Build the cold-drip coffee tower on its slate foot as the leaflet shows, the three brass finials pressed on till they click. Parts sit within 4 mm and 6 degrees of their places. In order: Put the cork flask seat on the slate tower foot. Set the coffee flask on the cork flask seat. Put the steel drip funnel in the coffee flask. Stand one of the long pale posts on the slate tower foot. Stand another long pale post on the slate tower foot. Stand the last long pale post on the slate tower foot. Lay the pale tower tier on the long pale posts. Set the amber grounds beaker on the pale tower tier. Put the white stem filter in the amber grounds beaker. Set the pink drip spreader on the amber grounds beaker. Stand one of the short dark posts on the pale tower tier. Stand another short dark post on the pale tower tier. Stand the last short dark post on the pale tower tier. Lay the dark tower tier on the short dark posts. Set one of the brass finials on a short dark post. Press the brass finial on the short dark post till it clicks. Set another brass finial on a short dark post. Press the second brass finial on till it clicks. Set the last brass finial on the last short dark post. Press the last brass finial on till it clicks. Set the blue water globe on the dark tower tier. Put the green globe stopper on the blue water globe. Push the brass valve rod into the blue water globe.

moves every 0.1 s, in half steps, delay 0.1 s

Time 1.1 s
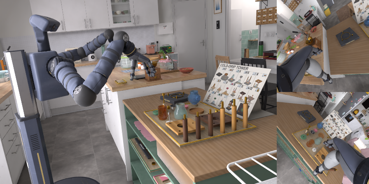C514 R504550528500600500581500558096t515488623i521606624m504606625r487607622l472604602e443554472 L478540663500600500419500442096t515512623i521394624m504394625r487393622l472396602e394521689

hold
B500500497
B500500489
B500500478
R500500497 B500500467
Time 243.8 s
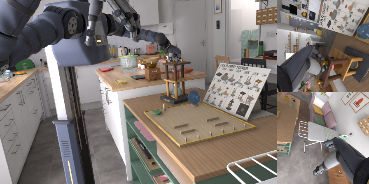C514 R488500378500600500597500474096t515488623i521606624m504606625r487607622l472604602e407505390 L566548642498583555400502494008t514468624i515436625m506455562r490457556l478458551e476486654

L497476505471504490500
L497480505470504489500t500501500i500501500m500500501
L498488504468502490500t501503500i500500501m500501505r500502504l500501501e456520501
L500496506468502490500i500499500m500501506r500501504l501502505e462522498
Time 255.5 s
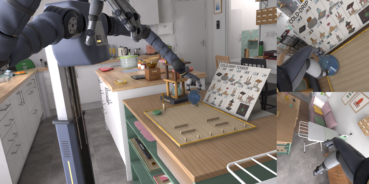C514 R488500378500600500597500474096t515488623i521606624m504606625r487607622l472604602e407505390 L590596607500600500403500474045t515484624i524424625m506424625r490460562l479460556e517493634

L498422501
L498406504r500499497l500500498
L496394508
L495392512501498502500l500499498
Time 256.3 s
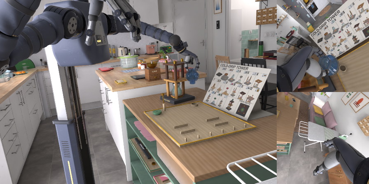C514 R488500378500600500597500474096t515488623i521606624m504606625r487607622l472604602e407505390 L588557611500600500404500470045t515484624i524424625m506424625r490459557l478458552e501481646

L483406548500482500500r500498499
L478412558501480502500
L474420569501480502500
L472430576500480500500
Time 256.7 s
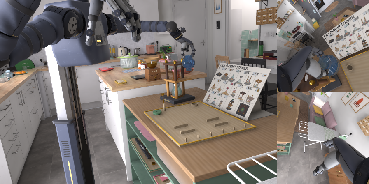C514 R488500378500600500597500474096t515488623i521606624m504606625r487607622l472604602e407505390 L584537621500600500409500458045t515484624i524424625m506424625r490457556l478458551e491480650

L470440583500480500500
L468448590501480502500
Re500498500 L465458592501482502500e458520509
L465468595500484500500e461526507
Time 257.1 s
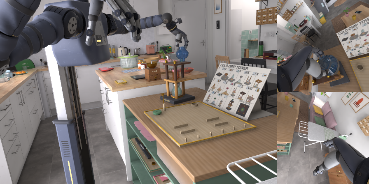C514 R488500378500600500597500474096t515488623i521606624m504606625r487607622l472604602e407505390 L578523639500600500416500445045t515484624i524424625m506424625r490457556l478458551e481482653

L469488584500488500500
L475514566501492502500
L485528544
L492528522
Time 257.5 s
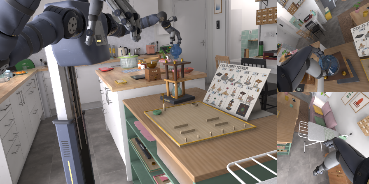C514 R488499378500600500597500474096t515488623i521606624m504606625r487607622l472604602e407505390 L571521657500600500422500438045t515484624i524424625m506424625r490457556l478458551e473487654

L497520505
hold
hold
hold
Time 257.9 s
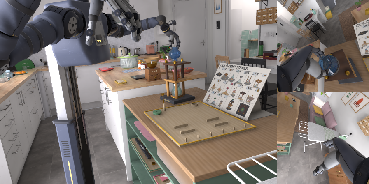C514 R488500378500600500597500474096t515488623i521606624m504606625r487607622l472604602e407505390 L570525660499600500422500437045t515484624i524424625m506424625r490457556l478458551e471488655

hold
hold
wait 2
L500506500499500498500
L501514502
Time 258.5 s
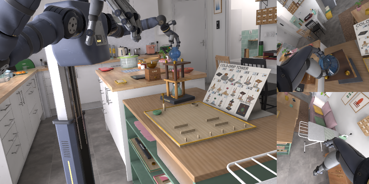C514 R488500378500600500597500474096t515488623i521606624m504606625r487607622l472604602e407505390 L570525660500600500422500437045t515484624i524424625m506424625r490457556l478458551e471488655

L500520503
L500522500
L499524498
L499524498
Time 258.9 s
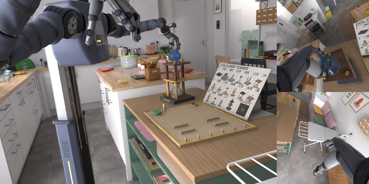C514 R488499378500600500597500474096t515488623i521606624m504606625r487607622l472604602e407505390 L570530660500600500422500437045t515484624i524424625m506424625r490457556l478458551e470488655

L500518500
L500510500
L500504500
hold
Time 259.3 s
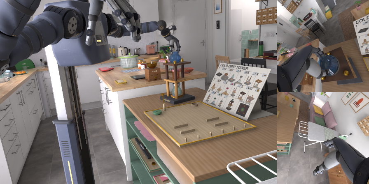C514 R488500378500600500597500474096t515488623i521606624m504606625r487607622l472604602e407505390 L570534660500600500422500437045t515484624i524424625m506424625r490457556l478458551e470488655

hold
L500498500t501482497i499509499m500509498
Lt500493500i500503500m500503500
L500498500t500501500i500499500m500499500
L499496498t500502500i500498500m500498500
Lt500503500i500497500m500497500
L500494500t500504500i500496500m500496500
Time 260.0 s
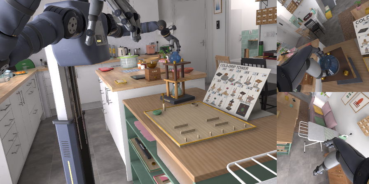C514 R488500378500600500597500474096t515488623i521606624m504606625r487607622l472604602e407505390 L570533660500600500422500437050t515486624i524422625m506422625r490457556l478458551e470488655

L500486500t500509500i500490500m500490500r500501502l500500502
L500476500r500502506l501502505
L499458498t500505500r500502504l500501503
L499442493r500503504l501502505
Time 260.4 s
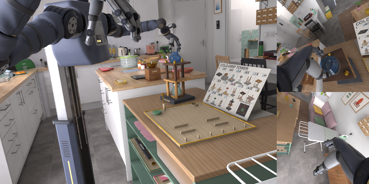C514 R488500378500600500597500474096t515488623i521606624m504606625r487607622l472604602e407505390 L570529660500600500422500437067t515495624i524412625m506413625r490459560l479459555e470487655

L500436472m500499500r500502504l500501504
L501446449500502500500i499500500l501501503
L502486428500504500500l500500502e516502497
L500532416500504500500r500499502
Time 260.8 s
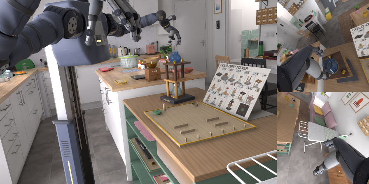C514 R488499378500600500597500474096t515488623i521606624m504606625r487607622l472604602e407505390 L570517652501600500421500438069t515495624i524411625m506411625r490461564l479461559e472486655

L496556414500504500500
L493562417500506500500
L488562418500508500500
L484562419498508501500
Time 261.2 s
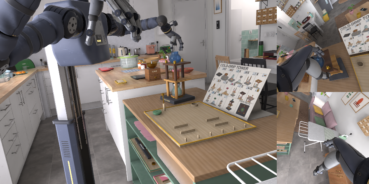C514 R488500378500600500597500474096t515488623i521606624m504606625r487607622l472604602e407505390 L569529634501600500419501441069t515495624i523411625m506411625r490460566l478461560e475486654

L480562420498506501500
L477562423500506500500
L469564426500508500500
L463564429497508500500
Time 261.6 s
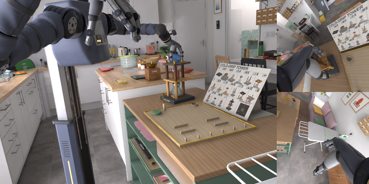C514 R488500378500600500597500474096t515488623i521606624m504606625r487607622l472604602e407505390 L564543616500600501416501446069t515495624i523411625m506411625r490460566l478461560e480484653

L456564432497508500500
L450564438500508500500
L444564440500508500500
L439562444500508500500
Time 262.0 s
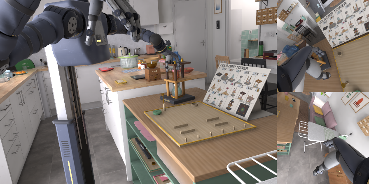C514 R488499378500600500597500474096t515488623i521606624m504606625r487607622l472604602e407505390 L555557602501600500413501451069t515495624i523411625m506411625r490460566l478461560e486483652

L436562449500508500500
L433560452498508501500
L430560454498506501500e541524481
L430562457500506500500e545540475
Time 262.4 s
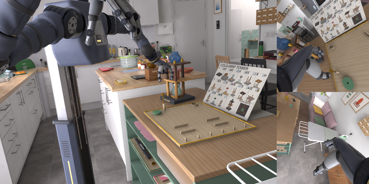C514 R488500378500600500597500474096t515488623i521606624m504606625r487607622l472604602e407505390 L540570591501600500410501456069t515495624i523411625m506411625r490460566l478461560e495484648

L437570462500506500500e548550467
L447578469500506500500
L461588478
L473590486498504501500e523564465
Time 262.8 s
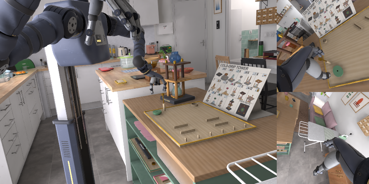C514 R488499378500600500597500474096t515488623i521606624m504606625r487607622l472604602e407505390 L527587583501600500408501460069t515495624i523411625m506411625r490460566l478461560e505494642

L484582493
L490568498
L496548498
L499530498
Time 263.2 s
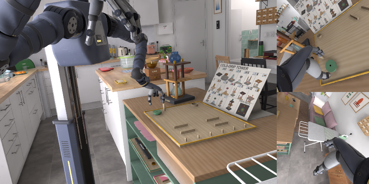C514 R488499378500600500597500474096t515488623i521606624m504606625r487607622l472604602e407505390 L524603581501600499408500461069t515495624i523411625m506411625r490460566l478461560e510506635

L502514499
hold
hold
hold
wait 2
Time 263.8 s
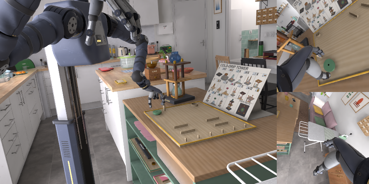C514 R488500378500600500597500474096t515488623i521606624m504606625r487607622l472604602e407505390 L524606581501600499408500461069t515495624i523411625m506411625r490460566l478461560e510508634

hold
L500506503
L500514503503500500500
L498524501
L500532503
L501538502500502500500
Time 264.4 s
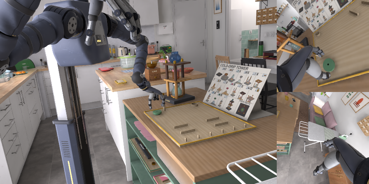C514 R488500378500600500597500474096t515488623i521606624m504606625r487607622l472604602e407505390 L524609582500600501408501461069t515495624i523411625m506411625r490460566l478461560e511510632

L500536500e494524492
L500526500
L498518501
hold
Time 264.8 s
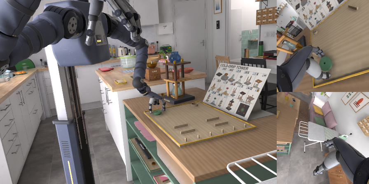C514 R488500378500600500597500474096t515488623i521606624m504606625r487607622l472604602e407505390 L524616582500600501408501462069t515495624i523411625m506411625r490460566l478461560e510515630

L500502500
hold
hold
Lt500495500i500505500m500505500
hold
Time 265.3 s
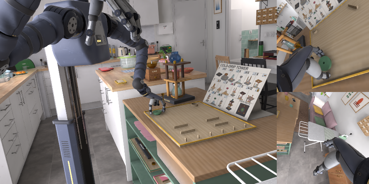C514 R488500378500600500597500474096t515488623i521606624m504606625r487607622l472604602e407505390 L524617582500600501408501462069t515495624i523412625m506411625r490460566l478461560e510516630

Lt500495500i500505500m500505500
Lt500495500i500505500m500505500
Lt500495500i500505500m500505500
Lt500496500i500505500m500505500
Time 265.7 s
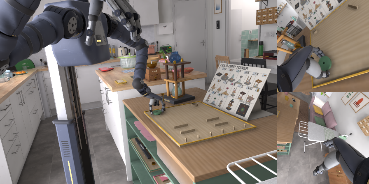C514 R488500378500600500597500474096t515488623i521606624m504606625r487607622l472604602e407505390 L524617582500600501408501462055t515489624i523419625m506418625r490460566l478461560e510516630

Lt500501500i500505500m500505500
Lt500499500i500501500m500501500
Lt500493500i500501500m500501500r500500499l501500499
Lt501487499i500502500m500502499r500500497l501500497
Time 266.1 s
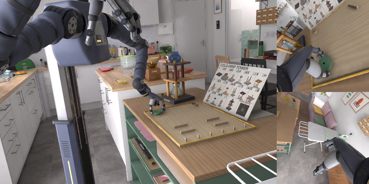C514 R488500378500600500597500474096t515488623i521606624m504606625r487607622l472604602e407505390 L524617582500600501408501462053t515489624i523421625m506422625r490460566l478461560e510516630

L500494500t501487499i500504500m500504499
L500482500t501488498i500507499m500507498r500500497
L500464500r500500497l500500498
L500442500l500500498
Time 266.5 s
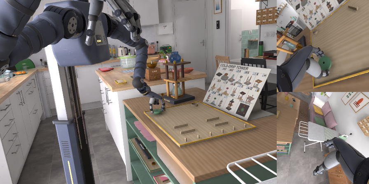C514 R488500378500600500597500474096t515488623i521606624m504606625r487607622l472604602e407505390 L524615582500600501408501462050t515486624i524421625m506421625r490460562l479461557e510515631

L501422502t500488499r500500497l500499498
L504406502m500506499r500499497l501499498e486444536
L511398507e480436538
L526398515500498500500r500499498l500499498
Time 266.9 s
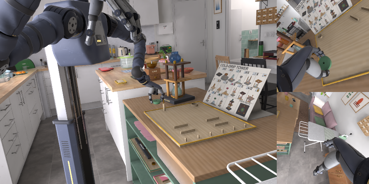C514 R488499378500600500597500474096t515488623i521606624m504606625r487607622l472604602e407505390 L525597582501600501408501462050t515487624i524422625m506422625r490460559l479460554e507505637

L542404522500496500500
L553412529500494500500
L561418535500494500500t501487499i499506500r499499499l500499498
L568424540500494500500
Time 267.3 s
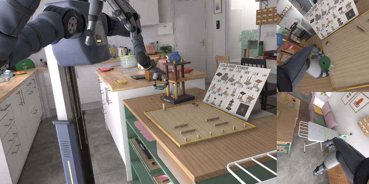C514 R488500378500600500597500474096t515488623i521606624m504606625r487607622l472604602e407505390 L535576587500600501409501459050t515487624i524422625m506422625r490459557l479459552e499492646

L571430544500492500500
L571432550500492500500r500499499
L568434555500492500500
L565434558500492500500
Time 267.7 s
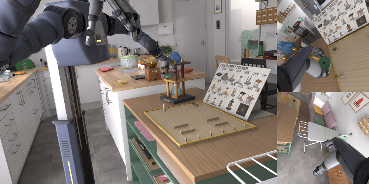C514 R488500378500600500597500474096t515488623i521606624m504606625r487607622l472604602e407505390 L550561598500600501411500454050t515487624i524421626m506421625r490458556l478458551e490484651

L560434565500490500500
L555434569499490498500
L546434573500492497500
L539434577502492499500
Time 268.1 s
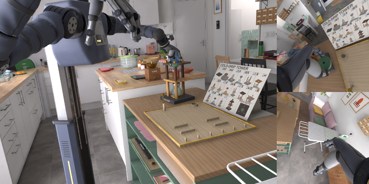C514 R488500378500600500597500474096t515488623i521606624m504606625r487607622l472604602e407505390 L562546612500600500415500448050t515487624i524421626m506421625r490458556l478458551e483480653

L531434581500490500500
L526436583500490500500e477502507
L518438587502492499500e477504507
L512440589502492499500e477504504
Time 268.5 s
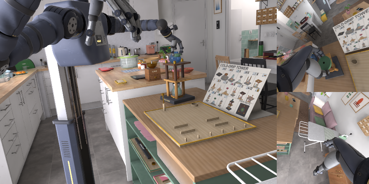C514 R488500378500600500597500474096t515488623i521606624m504606625r487607622l472604602e407505390 L569532630500600500419500442050t515487624i524421626m506421625r490458556l478458551e477479654

L508444593500492500500
L503454597500494500500
L502472590500496500500
L502498577
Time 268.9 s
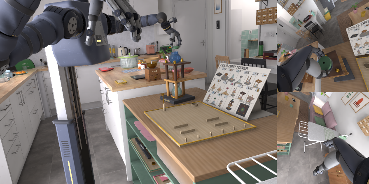C514 R488500378500600500597500474096t515488623i521606624m504606625r487607622l472604602e407505390 L570521650500600500421500438050t515487624i524421626m506421625r490458556l478458551e472480655

L501518554502498499500
L499526527
L498520507
L500508500
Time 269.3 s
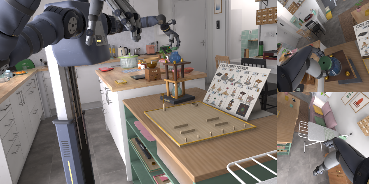C514 R488499378500600500597500474096t515488623i521606624m504606625r487607622l472604602e407505390 L570525660500600500422500437050t515487624i524421626m506421625r490458556l478458551e470479655

L500502497
hold
hold
hold
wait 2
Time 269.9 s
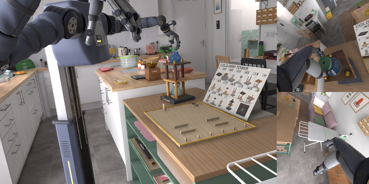C514 R488499378500600500597500474096t515488623i521606624m504606625r487607622l472604602e407505390 L570526660500600500422501437050t515487624i524421626m506421625r490458556l478458551e470479655

L500506503498500501500
L498512504
L500518503
L500520500
L500516500
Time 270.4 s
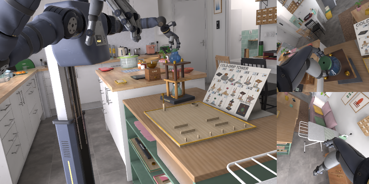C514 R488500378500600500597500474096t515488623i521606624m504606625r487607622l472604602e407505390 L570528660500600500422500437050t515487624i524421626m506421625r490458556l478458551e470479655

L499512498
hold
hold
hold
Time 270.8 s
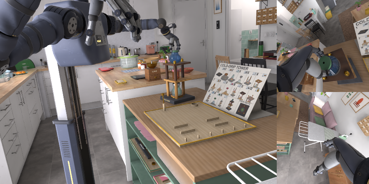C514 R488500378500600500597500474096t515488623i521606624m504606625r487607622l472604602e407505390 L570530660500600500422500437050t515486624i524421626m506421625r490458556l478458551e470479655

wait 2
L500500500t501491499i499505499m500504499
L500498500t500497500i500502500m500501500
Lt500501500i500499500m500499500
L501498502t500502500i500498500m500498500
L500496500t500503500i500497500m500497500
L500494500t500504500i500496500m500496500
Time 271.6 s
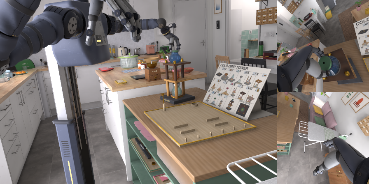C514 R488500378500600500597500474096t515488623i521606624m504606625r487607622l472604602e407505390 L570530660500600500422500437054t516489624i524420626m506420625r490458556l478458551e470479655

L500490500t500504500i500494500m500495500r500500503l500502504
L500482500m500496500r500501504l500501503
L500470500i500498500r500502507l501502506
L500460500r500500504l500501503
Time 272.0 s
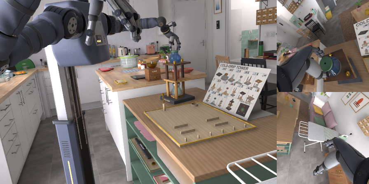C514 R488500378500600500597500474096t515488623i521606624m504606625r487607622l472604602e407505390 L570527660500600500422500437064t516493624i524414626m506414625r490458559l478459554e470479655

L500466500r500500504l500500503
L500476500r500500502l500500502
L500488500r500500502
Lr500500502
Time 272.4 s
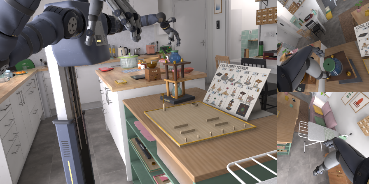C514 R488500378500600500597500474096t515488623i521606624m504606625r487607622l472604602e407505390 L570520660500600500422500437064t516493624i524414626m506414625r490459564l478460558e470479655

Ll500500501
Lr500501501
hold
Lt500502500i499497500m500505499
Lt499508501i496490501m499521490
Lt499514500i494484500m499535472
